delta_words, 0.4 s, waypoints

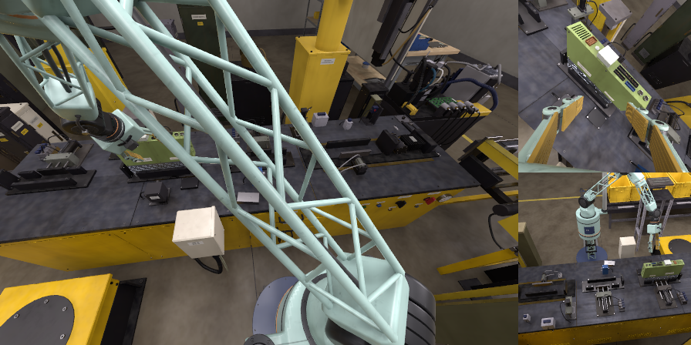R -488 564 588, -8 85 52, 71 -31 63, 106. Camera 898, 0 78 62, 100 0 0

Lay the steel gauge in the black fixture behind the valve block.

R right 97 down 34 near 25 tipnear 1 ccw 24 tipright 16 open 7
